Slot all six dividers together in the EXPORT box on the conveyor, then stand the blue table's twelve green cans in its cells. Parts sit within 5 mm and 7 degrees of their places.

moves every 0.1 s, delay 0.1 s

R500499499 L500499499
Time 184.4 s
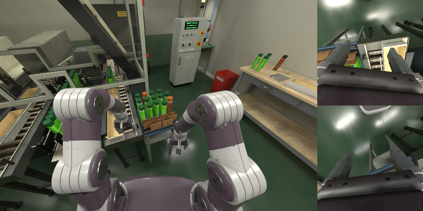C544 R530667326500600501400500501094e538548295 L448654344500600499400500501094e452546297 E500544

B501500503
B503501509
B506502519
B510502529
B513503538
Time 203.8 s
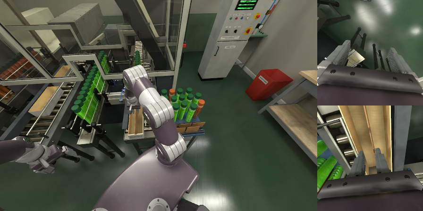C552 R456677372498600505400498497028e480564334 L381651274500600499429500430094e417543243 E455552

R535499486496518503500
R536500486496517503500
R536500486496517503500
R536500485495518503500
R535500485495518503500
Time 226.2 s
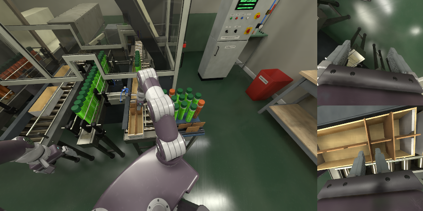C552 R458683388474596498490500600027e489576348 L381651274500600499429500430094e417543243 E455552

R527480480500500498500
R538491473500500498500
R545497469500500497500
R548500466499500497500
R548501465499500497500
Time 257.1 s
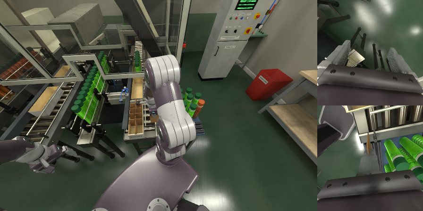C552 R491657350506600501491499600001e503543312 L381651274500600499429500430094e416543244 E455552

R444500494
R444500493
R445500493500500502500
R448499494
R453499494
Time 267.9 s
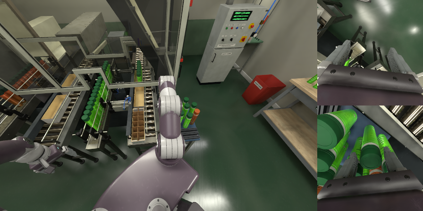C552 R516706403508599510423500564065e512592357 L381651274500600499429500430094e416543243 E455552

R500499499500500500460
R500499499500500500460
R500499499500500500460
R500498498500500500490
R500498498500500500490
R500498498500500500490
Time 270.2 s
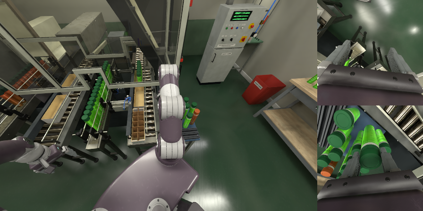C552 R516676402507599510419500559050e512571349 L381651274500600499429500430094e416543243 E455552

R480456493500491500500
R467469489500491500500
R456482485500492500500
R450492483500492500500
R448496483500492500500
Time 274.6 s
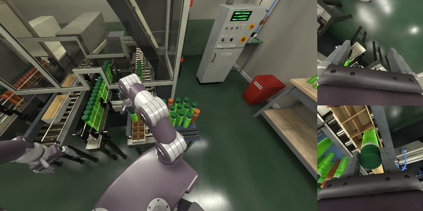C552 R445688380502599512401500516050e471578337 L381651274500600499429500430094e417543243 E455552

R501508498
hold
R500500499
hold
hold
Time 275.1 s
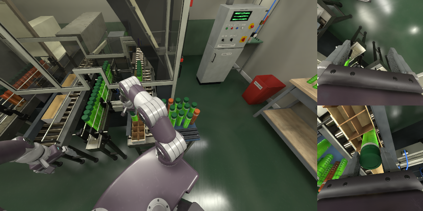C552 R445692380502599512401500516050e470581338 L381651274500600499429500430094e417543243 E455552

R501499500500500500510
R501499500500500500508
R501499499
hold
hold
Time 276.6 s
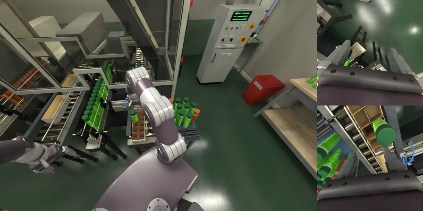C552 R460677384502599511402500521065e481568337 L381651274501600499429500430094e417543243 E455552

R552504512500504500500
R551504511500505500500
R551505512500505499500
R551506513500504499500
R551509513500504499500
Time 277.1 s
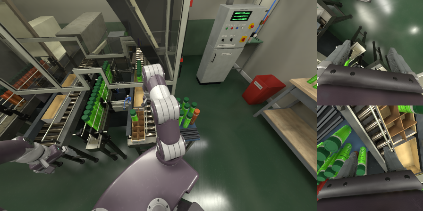C552 R487680391502599510404499528065e495568343 L381651274500600499429500430094e416543243 E455552

R551510513500505500500
R551510512500505500500
R551510512500504499500
R551511512500504499500
R550511512500504500500
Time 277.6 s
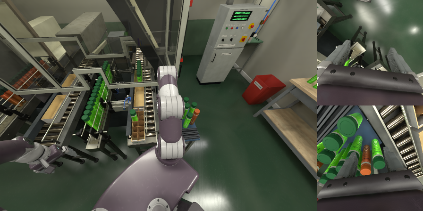C552 R513686397503600508407500536065e511573349 L381651274500600499429500430094e416543243 E455552

R546510511500504500500
R541508510500504499500
R530506507
R519504503
R508501501501501500500
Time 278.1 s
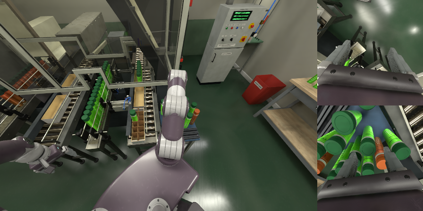C552 R533691402503600507409500541065e523580353 L380651274500600499429500430094e416543243 E455552

R502499500
hold
hold
hold
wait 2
R499498499
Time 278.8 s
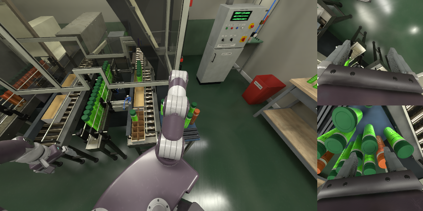C552 R535691403503600508409499542065e525581353 L380651274500600499429500430094e416543243 E455552

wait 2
R500499498
hold
R500501498
R500504498
R500511498
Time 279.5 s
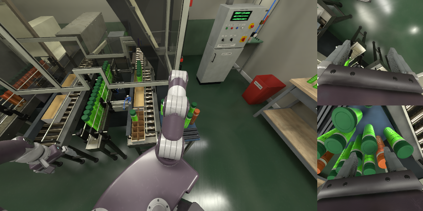C552 R535691403503600508409499542065e525582353 L381651274500600499429500430094e416543243 E455552

R500519498500500499500
R501524497
R501524498
R500521498
R500514498
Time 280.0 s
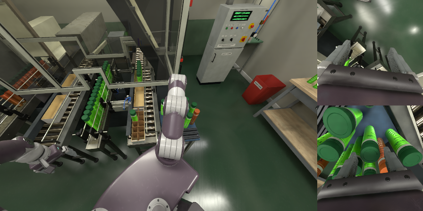C552 R535701403504600508409500542065e525590355 L381651274500600499429500430094e416543243 E455552

R500507498
R500502498
hold
hold
R500499499500500500460
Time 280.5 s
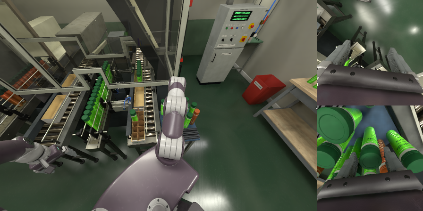C552 R535706403504600508409500542065e525593356 L380651274500600499429500430094e416543243 E455552

R500499499500500500460
R500499498500500500460
R500498498500500500490
R500498498500500500490
R500498499500500500490
hold
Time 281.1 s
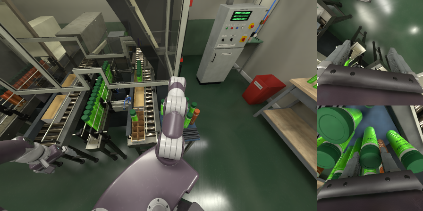C552 R535706402504600508409500542051e525593356 L380651274500600499429500430094e416543243 E455552

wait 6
R500498498
hold
hold
hold
R500491499
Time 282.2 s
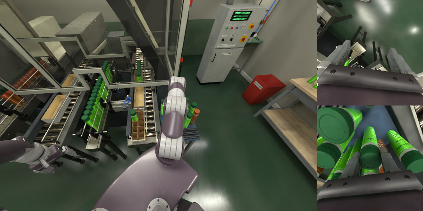C552 R535706402504600508409500542051e525593356 L380651274500600499429500430094e416543243 E455552

R500483499
R500469499
R500457498
R500447498
R500444498500499500500
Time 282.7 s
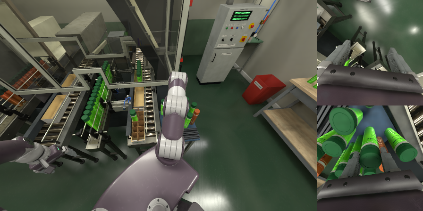C552 R535692402504600508409500542051e525584354 L380651274500600499429500430094e416543243 E455552

R499443499
R497444499500498500500
R488450498
R476458497500498500500
R462473495500498500500
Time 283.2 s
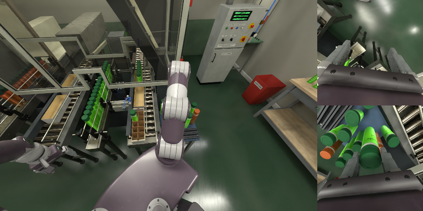C552 R532665402504600508408500539051e522565345 L380651274500600499429500430094e416543243 E455552

R451486493
R445494492500498500500
R444497492
R445499489500498501500
R447499485500498501500
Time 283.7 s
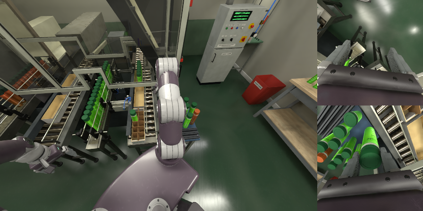C552 R506660400504600508407501537051e510559341 L381651274500600499429500430094e416543243 E455552

R450498478
R452498470500498501500
R454498465
R456499463499498500500
R457498463
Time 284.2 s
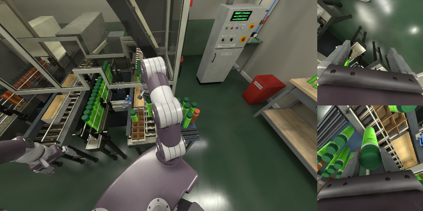C552 R483660389503600509406500534051e497556334 L381651274500600499429500430094e417543243 E455552

R457499463499498500500
R457499463
R457499463500498501500
R456499465500498501500
R455499469
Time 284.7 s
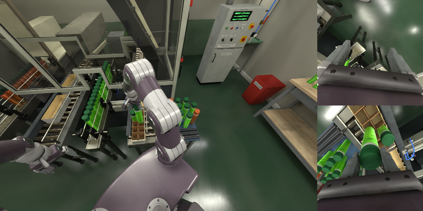C552 R457660369503600509405500530051e485554325 L381651274500600499429500430094e417543243 E455552

R455499481499499500500
R457499494
R467499503
R480500506
R492499504
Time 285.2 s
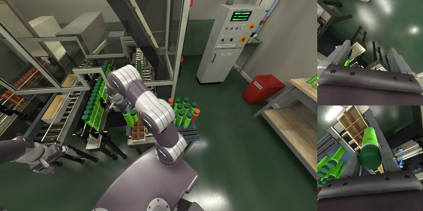C552 R437660364503600508404501529051e474558322 L381651274500600499429500430094e417543243 E455552

hold
hold
hold
hold
hold
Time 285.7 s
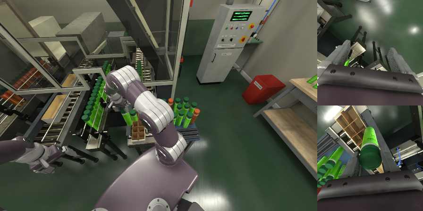C552 R436660364503600508404500529051e472559323 L381651274500600499429500430094e417543243 E455552

R500499500
R501499500
hold
hold
R501499499
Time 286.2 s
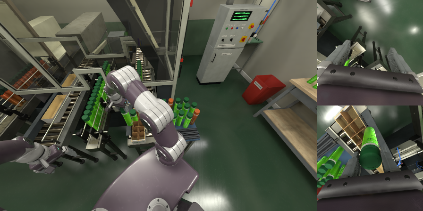C552 R436661365503600508404500529051e473559323 L381651274500600499429500430094e417543243 E455552

hold
R501502500
R502507501500500501500
R506512501
R510515500
R515512500
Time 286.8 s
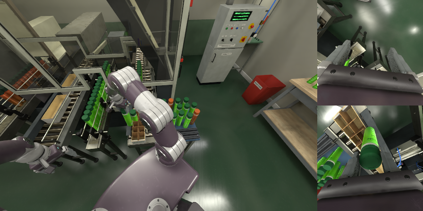C552 R436664365502600508404500529051e472561324 L381651274500600499429500430094e417543243 E455552

R520506501
R522502501
R519502501
R512507500
R505513499
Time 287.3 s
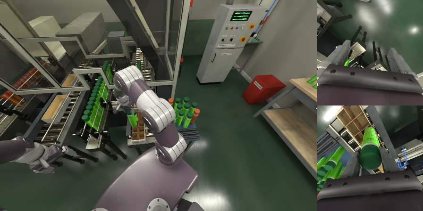C552 R445668366502600508404499529051e476560326 L381651274500600499429500430094e417543243 E455552

R501518499
R500523499
R500529498
R500533498
R501530498
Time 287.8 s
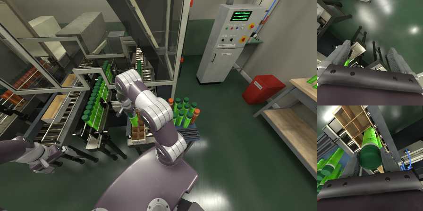C552 R446680366502600508404500529051e473568329 L381651274500600499429500430094e417543243 E455552

R501522499
R501515499
R500510499
R501506499
hold
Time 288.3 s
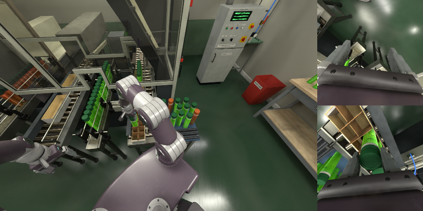C552 R446692366502600507404500529051e470576333 L381651274500600499429500430094e417543243 E455552

R501500499
hold
hold
R501499500
hold
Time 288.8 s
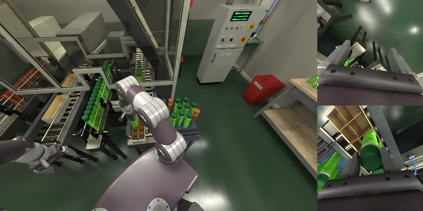C552 R446693366502600508404500529051e469577333 L381651274500600499429500430094e417543243 E455552

hold
hold
R501499499500500500510
R501499499500500500508
hold
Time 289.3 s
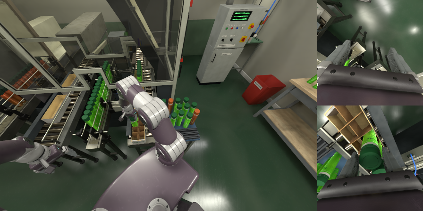C552 R446693366502600507404500529061e470577333 L381651274500600499429500430094e417543243 E455552

R500495499
R500489499
R501477499
R503466499500500500507
R511467503500501500500
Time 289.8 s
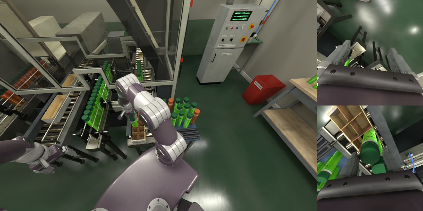C552 R446686366502600508404499529060e471573332 L381651274500600499429500430094e417543243 E455552

R522476507501502500500
R535488512501503499500
R546496517501503499500
R552501520501503499500
R553502520502504498500
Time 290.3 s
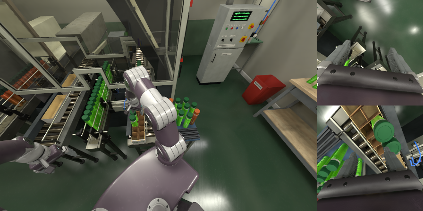C552 R462678372502600509406499533066e481564332 L381651274501600499429500430094e417543243 E455552

R554502519502504498500
R554502519502504498500
R553503519503504499500
R553505520503504499500
R554506520502504498500
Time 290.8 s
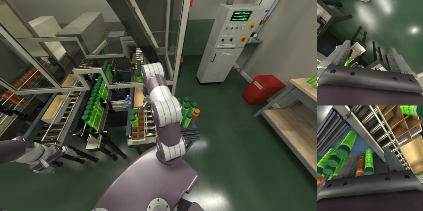C552 R486679382504599512408499539066e496564339 L381651274500600499429500430094e416543243 E455552

R553507520502504498500
R553508520503503498500
R553509519503503498500
R553509519502504498500
R553508520502504498500
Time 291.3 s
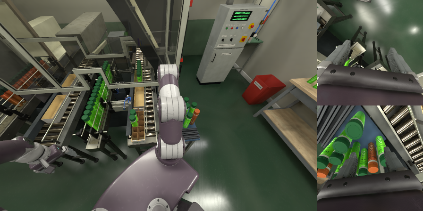C552 R517684393507599515411500545066e511569345 L381651274500600499429500430094e416543243 E455552

R553508520503504499500
R553509520503504499500
R550509519503504498500
R547508517502503498500
R536506513502502498500
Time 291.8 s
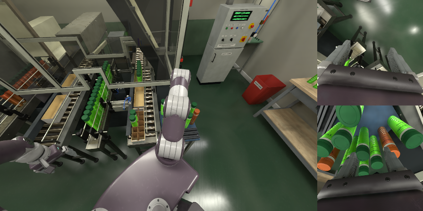C552 R543689403510598517414500551066e526578350 L380651274500600499429500430094e416543243 E455552

R524503508502502499500
R513501504
hold
hold
hold
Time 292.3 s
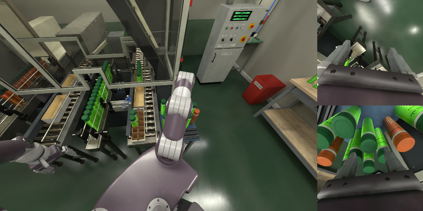C552 R552691407511598518415499553066e533583352 L380651274500600499429500430094e416543243 E455552

hold
hold
hold
R500498498
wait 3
R500503498
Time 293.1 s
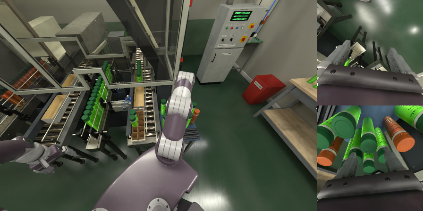C552 R552691407511598519415500553066e533582352 L380651274500600499429500430094e416543243 E455552

R500508498
R500515498
R501520498
R501524498
R501523498
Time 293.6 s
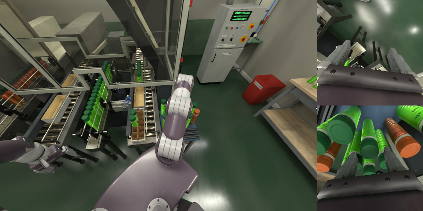C552 R553699406511598518415500553066e533587353 L380651274500600499429500430094e416543243 E455552

R501517498
R500510498
R500504498
hold
hold
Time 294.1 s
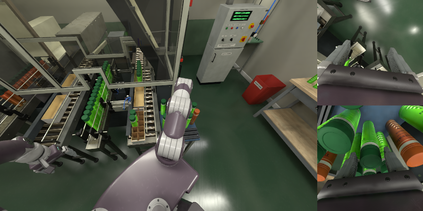C552 R553706406511598518415500553066e534594355 L380651274500600499429500430094e416543243 E455552

R500499499500500499460
R500499499500500499460
R500499498500500500460
R500499498500500500490
R500499498500500500490
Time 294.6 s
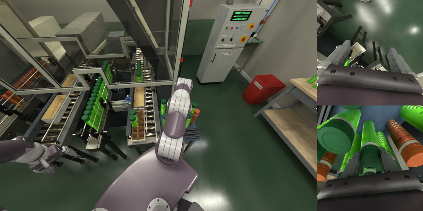C552 R553706406512598519415500553050e534594355 L380651274500600499429500430094e416543243 E455552

R500499498500500500490
hold
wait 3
R500493499
R500485499
R500470500
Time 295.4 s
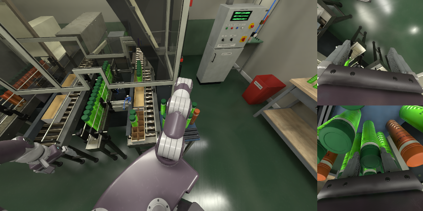C552 R553705406512598518415500553050e534594354 L380651274500600499429500430094e416543243 E455552

R500457498
R500448498500499500500
R499445499500497500500
R499444500501495500500
R497444500501494500500
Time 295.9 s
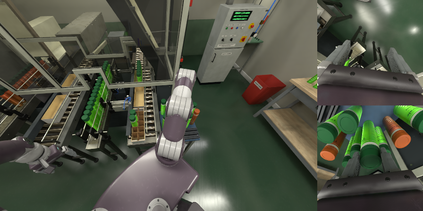C552 R553682406511598519414500551050e532577350 L380651274500600499429500430094e416543243 E455552

R489449498500494500500
R478457498500493500500
R464471496500493500500
R452483495500493500500
R446492495500494500500
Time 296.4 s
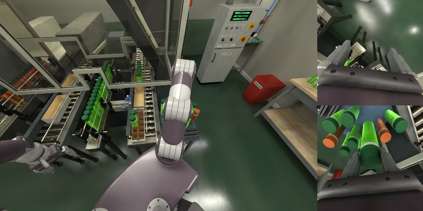C552 R541661405509598520409500540050e526562342 L380651274500600499429500430094e416543243 E455552

R445496495500494500500
R445498495500494500500
R445498494500494501500
R445498494501494501500
R446498493501493501500
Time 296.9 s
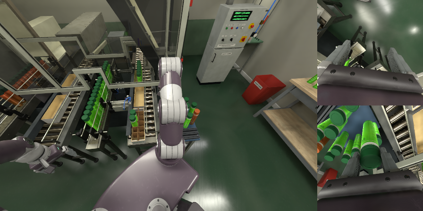C552 R513660404507598521405500530050e512558339 L381651274500600499429500430094e416543243 E455552

R445498493500493500500
R445498494500494500500
R444499495500494500500
R444499495500494501500
R445498495500494501500
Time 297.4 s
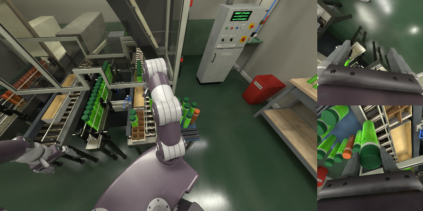C552 R484660402505598521402501520050e498559338 L381651274500600499429500430094e417543243 E455552

R445498495501494501500
R445498495501494501500
R445498494500494501500
R445499493500493500500
R446498492501494500500
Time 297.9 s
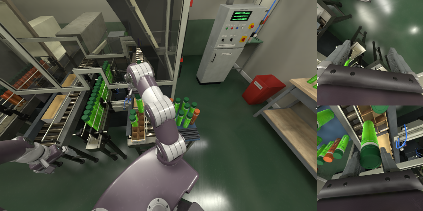C552 R459660400503598521401501511050e484564337 L381651274500600499429500430094e417543243 E455552

R450499488501496501500
R457498485501497501500
R470498486
R482498490
R492499494
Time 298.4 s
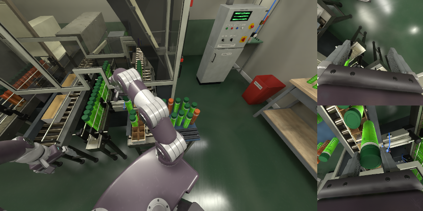C552 R435660394501597523400501504050e472569334 L381651274500600499429500430094e417543243 E455552

hold
hold
hold
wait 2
R502498499
hold
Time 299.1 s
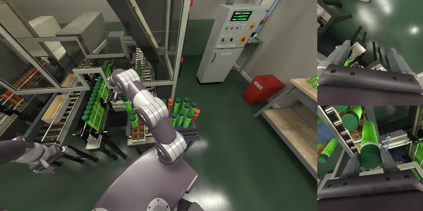C552 R433661393501597522400500504050e471569334 L381651274500600499429500430094e417543243 E455552

hold
hold
R502504498499500500500
R503510498498500500500
R507514499
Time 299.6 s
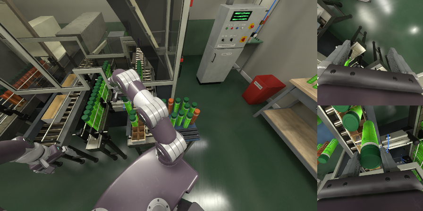C552 R434662393501598521400500504050e471570334 L381651274500600499429500430094e417543243 E455552

R512514500
R518510499
R521504500
R520502500
R515503500500500500500
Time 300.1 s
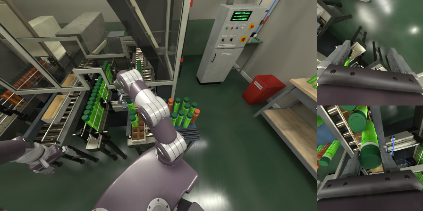C552 R441668394501598521400500503050e473571336 L381651274500600499429500430094e417543243 E455552

R508509500
R503514499
R500521498
R500526497
R500531497
